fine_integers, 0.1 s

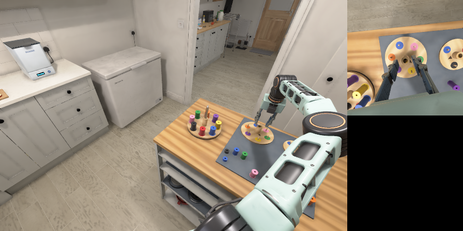R 500 -537 981, 12 -13 -98, -67 -74 1, 45. Base. Camera 2 115 1582, 74 -18 -65, -24 -97 0
49998,-53661,98124,28532,-10956,2444,4548,0,0,0

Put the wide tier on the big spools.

50044,-53483,95358,28532,-10959,2453,4549,-1,-1,3
